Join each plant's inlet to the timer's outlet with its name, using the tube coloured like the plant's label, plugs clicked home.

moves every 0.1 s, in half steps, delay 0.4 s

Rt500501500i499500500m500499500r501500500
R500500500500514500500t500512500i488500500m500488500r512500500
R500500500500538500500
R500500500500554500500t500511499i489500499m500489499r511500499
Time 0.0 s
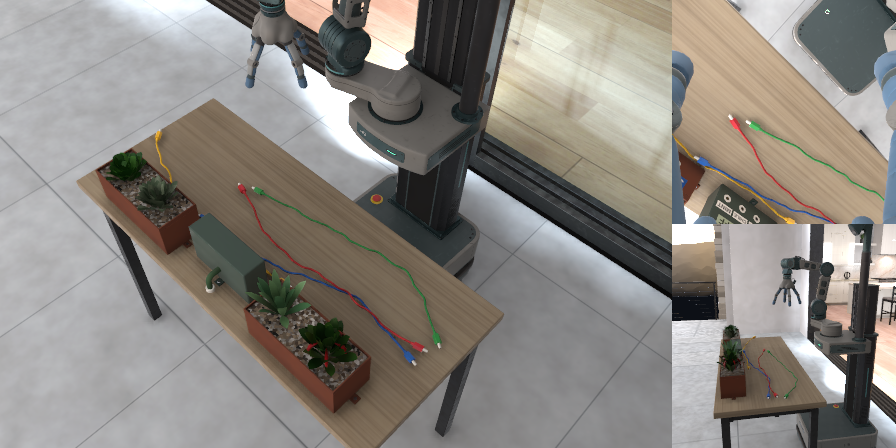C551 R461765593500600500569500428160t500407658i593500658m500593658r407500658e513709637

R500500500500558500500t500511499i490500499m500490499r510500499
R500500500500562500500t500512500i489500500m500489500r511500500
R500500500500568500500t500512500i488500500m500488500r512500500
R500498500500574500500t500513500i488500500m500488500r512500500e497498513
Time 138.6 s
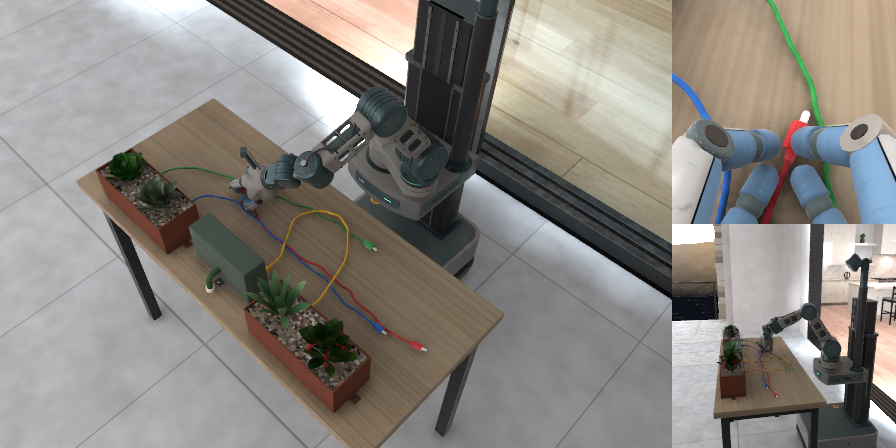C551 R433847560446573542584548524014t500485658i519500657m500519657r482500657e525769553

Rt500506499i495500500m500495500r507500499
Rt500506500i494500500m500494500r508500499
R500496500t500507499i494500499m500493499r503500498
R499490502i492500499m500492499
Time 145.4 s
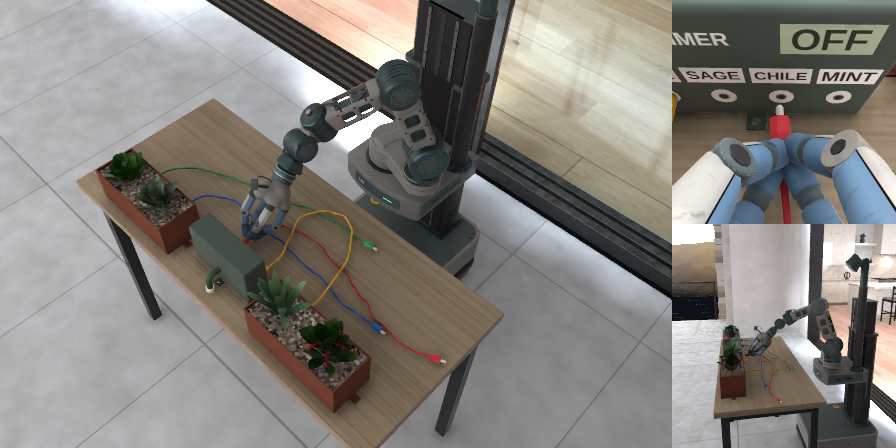C551 R441839517449569449485551585000t500494659i512500660m500512659r487500659e535762569

R499500494498508500500
R498498492
R494498491500504500500
R490500492
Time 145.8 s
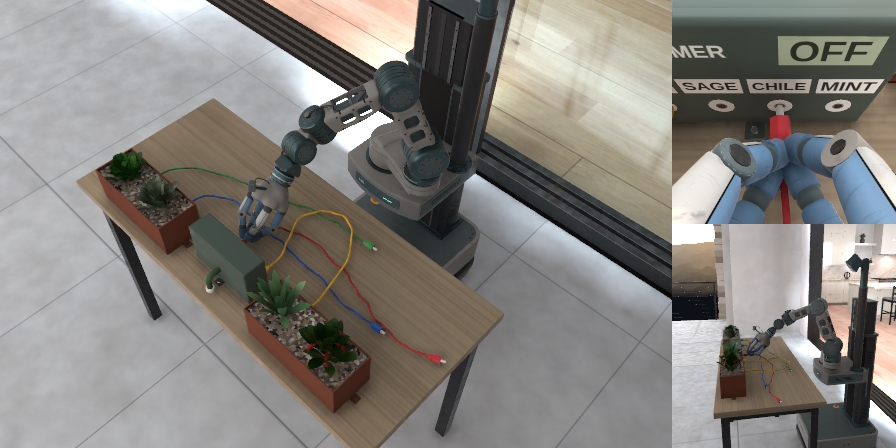C551 R440839515448569449485551585000t500494659i512500660m500512659r487500659e534763569

R491500490
R489498490
R487498489
R487498487
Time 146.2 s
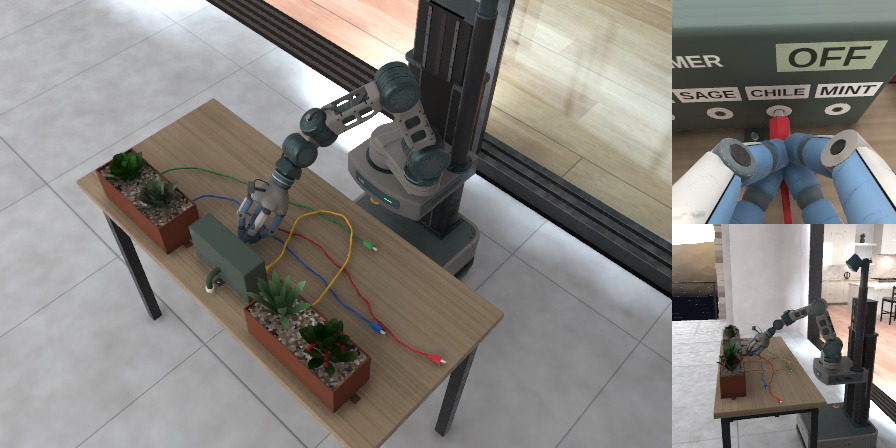C551 R439839514446569451489551585000t500494659i512500660m500512659r487500659e534763568

R487498487
R484498485
R482498484
R481498480
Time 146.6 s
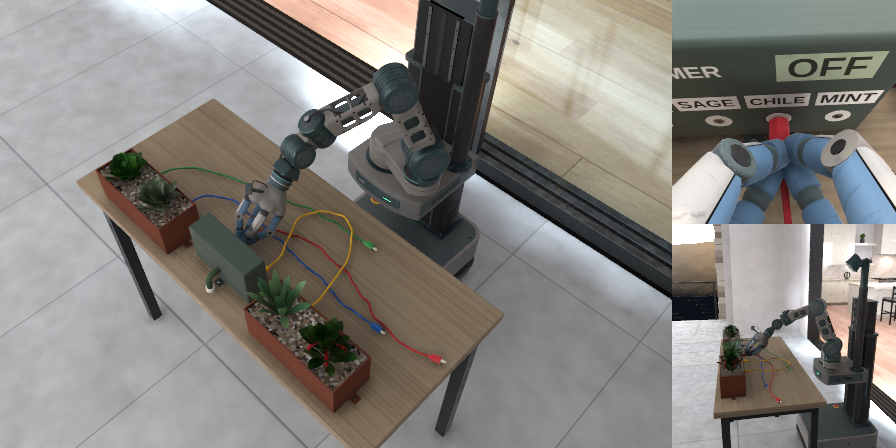C551 R438839513446569452489551585000t500495659i512500660m500512659r487500659e533763567

R476498479
R477502481
R500502498500500500500t500510495i486500493m500490495r511500495
R500502498t500509495
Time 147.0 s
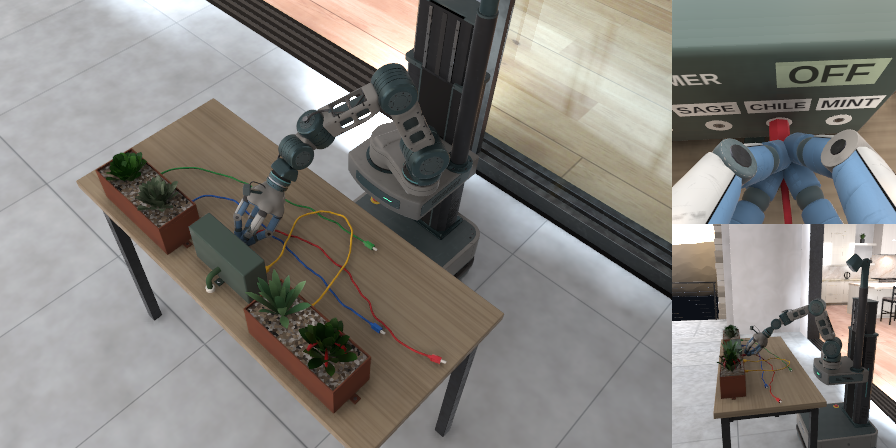C551 R438839512447570452490551586000t500496659i512500660m500512659r486500659e532763566

hold
Ri486500493r510500495
Rt500509495i487500493
hold
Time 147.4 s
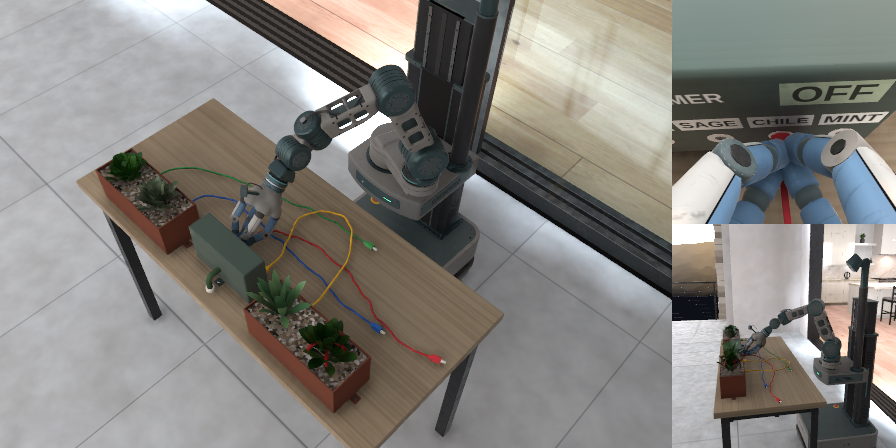C551 R436838510447570452489551585000t500494660i512500660m500510658r487500659e532764566

Rt500506496i491500495m500494497r506500496
R500502502
R503502503i491500495
R503502503t500502497i492500495r505500497
R503500503r506500497
Rt500502497
Rm500494497
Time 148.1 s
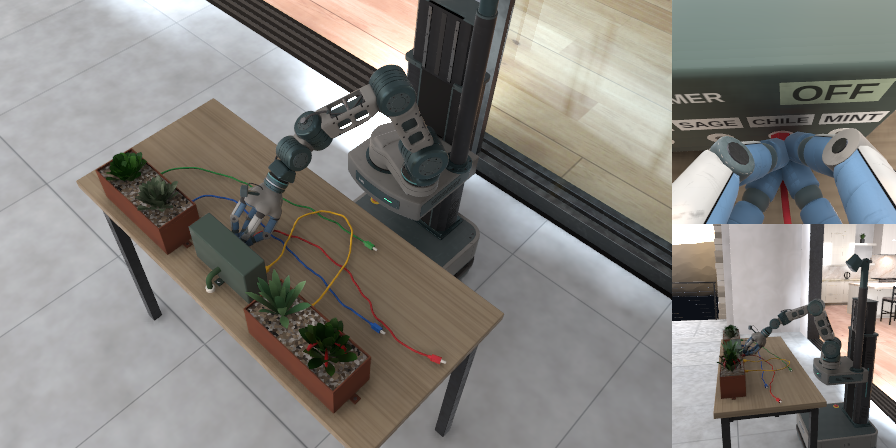C551 R436838511447569452489551585000t500494659i513500660m500510658r486500658e532763566

hold
hold
Ri493500496
R500500498
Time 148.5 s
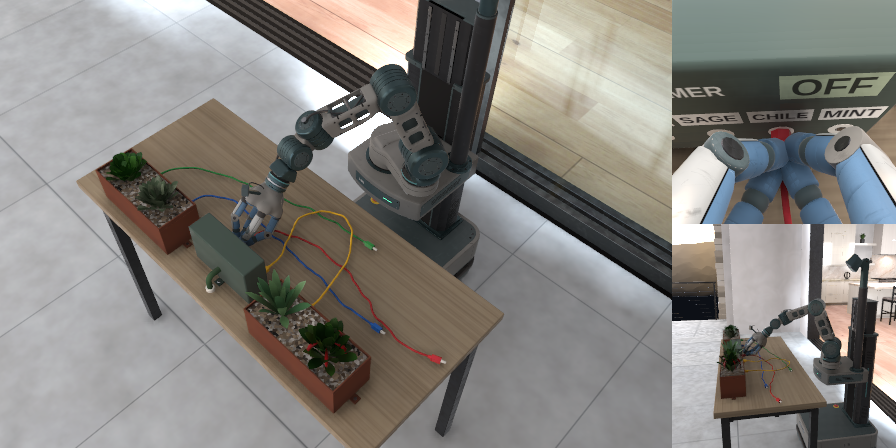C551 R437838511447569452489551585000t500492657i513500659m500509658r486500658e532763566

Rt500502498
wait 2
Rr505500497
Rt500501499i495500497m500496497r504500497
Rt500494501i502500499m500503499r498500499
Rt500485501i512500500m500511500r491500500
Rt500483500i514500499m500514500r488500500
Rt500488500i511500500r491500501
Rt500495500i505500500
Rt500499500i501500500r499500500
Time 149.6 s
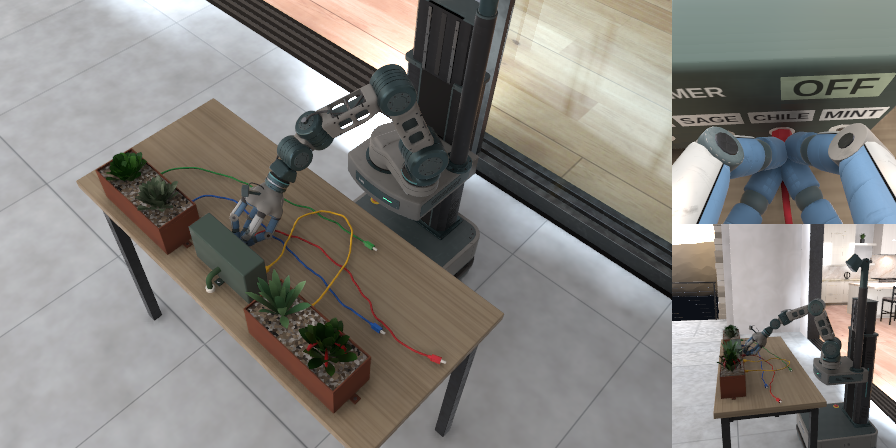C551 R437838511447569452489551585008t500486657i516500658m500512657r484500657e532763566

Rt500501500i499500500
R505494503
R513480511i498500500
R527466518500496500500t500501500r501500500
R544458522500486500500
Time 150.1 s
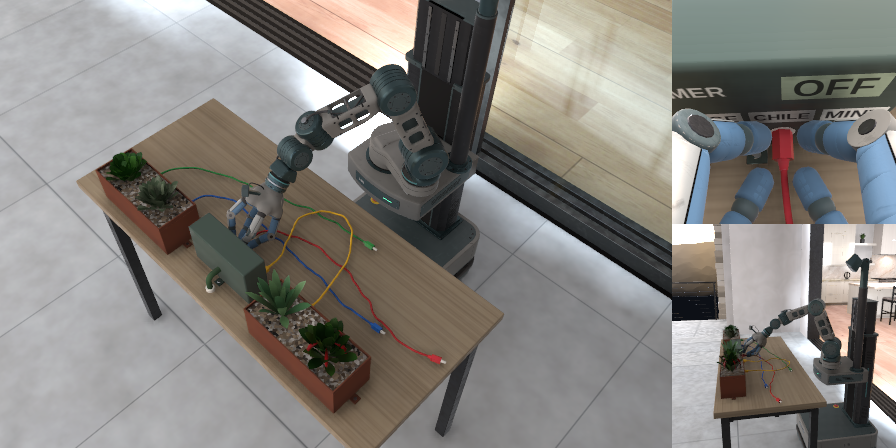C551 R437838511447569452489551585030t500474657i527500658m500523657r475500658e532763566

R556464522500474500500
R557478515502466500500
R554492510501462498500i499500500
R551498508501460498500
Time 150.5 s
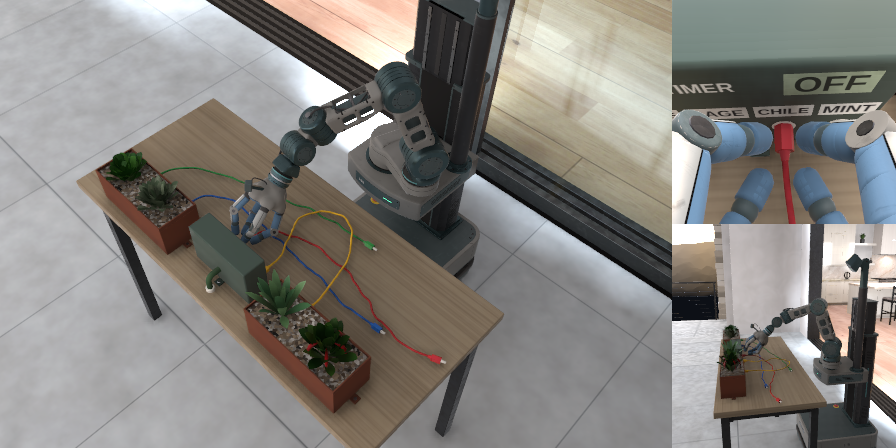C551 R441833514448569450487551585029t500475657i525500658m500524657r476500657e539761569

R552500510501460498500
R553500508501460498500
R553500506500460498500
R551500506500460498500
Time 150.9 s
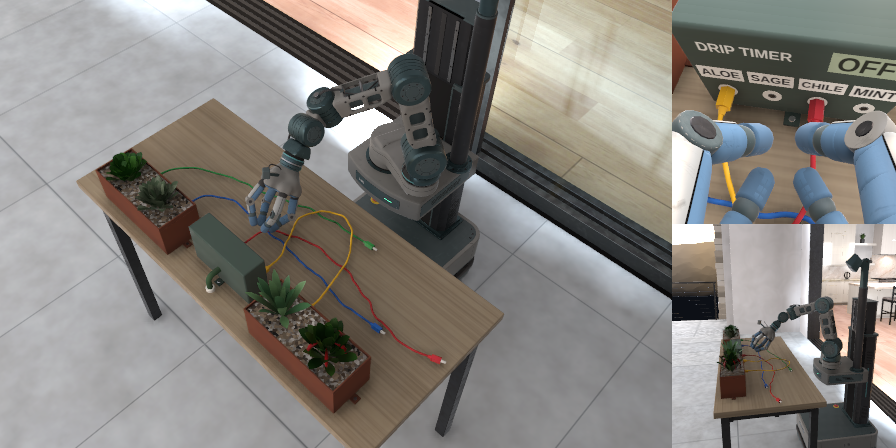C551 R454829516461570440466550580029t500476657i524500658m500524657r476500657e541760572

R551500508501460498500
R551500508502460500500
R553502506502460500500
R553502506501460498500e476510510
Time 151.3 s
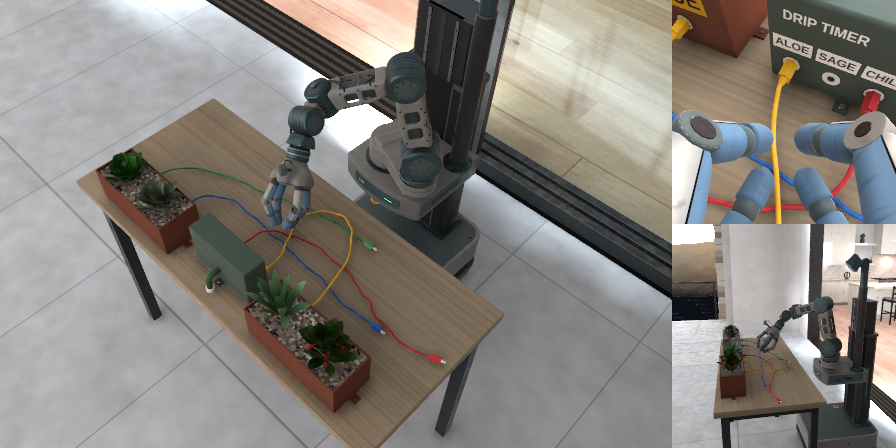C551 R466829518480570432445550567029t500476657i524500658m500524657r476500657e539760574

R551504506501460498500
R553506508500460500500
R553508506500460500500e477498491
R551510506502460500500e476496487
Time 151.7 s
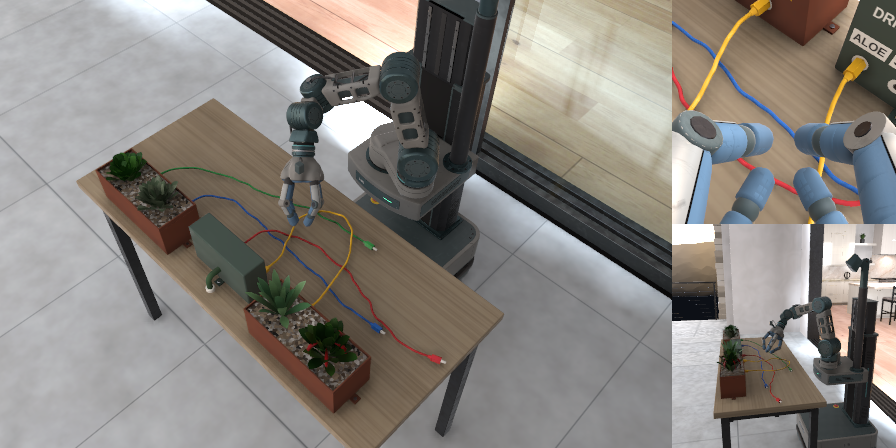C551 R478829519500572430428549550029t500476657i524500658m500524657r476500657e535761575

R548512505502460500500e477498489
R552514504501460498500e479500491
R552516504501462498500
R555520506502462500500
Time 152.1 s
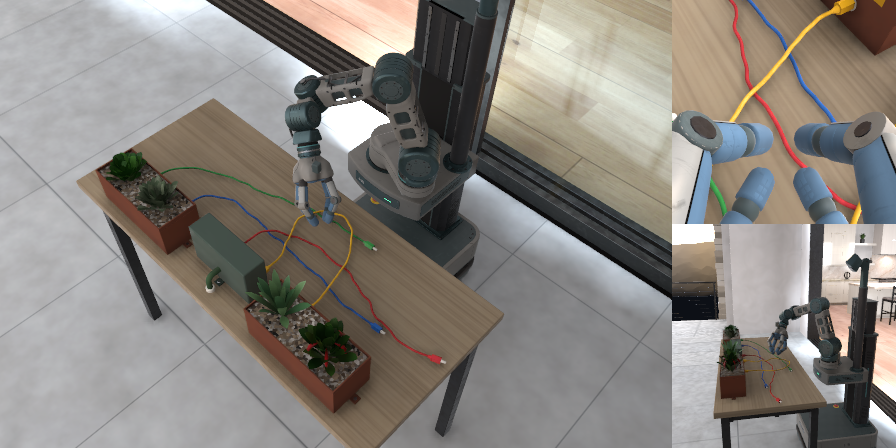C551 R489830521520572434417548527029t500476657i524500658m500524657r476500657e531761574

R555522506500468500500
R548522505500482500500
R534516504502492500500
R517506502
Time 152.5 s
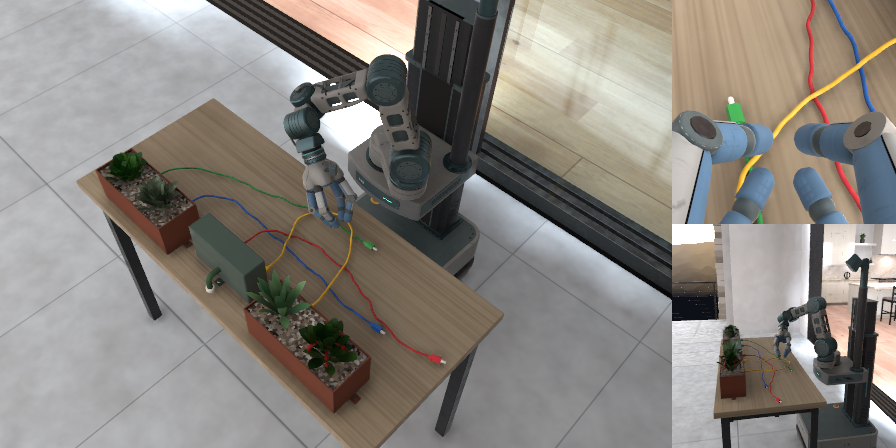C551 R501833522538573443413548503029t500476657i524500658m500524657r476500657e528761572

hold
hold
R504508493
R510516483
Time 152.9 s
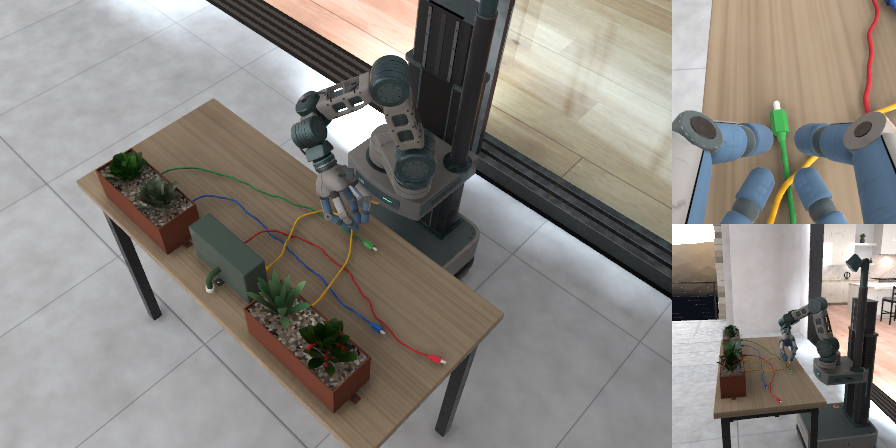C551 R510837523545573448413548492029t500476657i524500658m500524657r476500657e531761572

R515526478
R517532477
R512532483
R506526490t500504500i494500500m500496500r505500500
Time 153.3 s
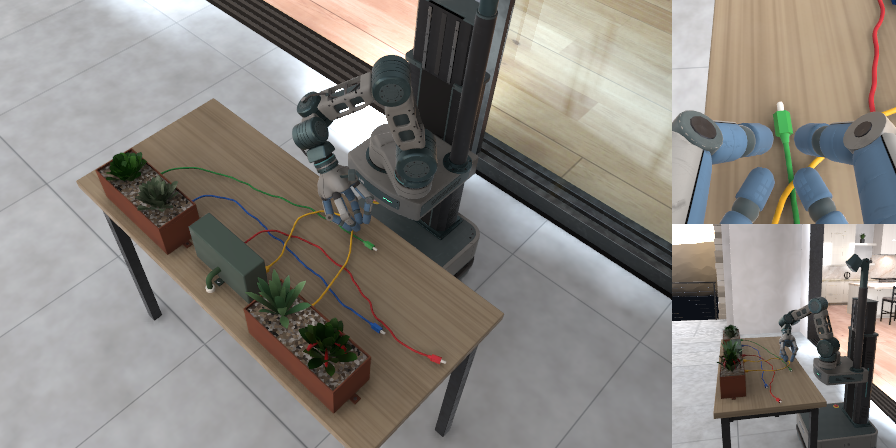C551 R511838522545573449413548492029t500476657i524500658m500524657r476500657e532762572

R501516498
R500508500t500504500i494500500m500496500r505500500
R500506500t500504500i494500500m500496500r505500500
R500506500t500504500i494500500m500496500r505500500
